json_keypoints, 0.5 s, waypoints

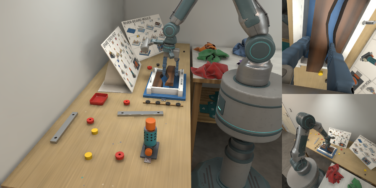R 465 -108 69, 8 -1 -100, 100 -4 8, 51. Base. Camera 445 1122 598, 11 -87 -48, -99 -13 0
{"arm": {"points": [456.0, -107.1, 189.1, 430.0, -106.8, 66.7, 500.9, -109.8, 72.3]}, "base": [0.0, 0.0, 0.000]}

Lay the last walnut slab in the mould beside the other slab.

{"arm": {"points": [456.4, -106.2, 180.4, 435.0, -104.8, 58.4, 496.1, -107.9, 63.0]}, "base": [-0.1, -0.2, 0.000]}
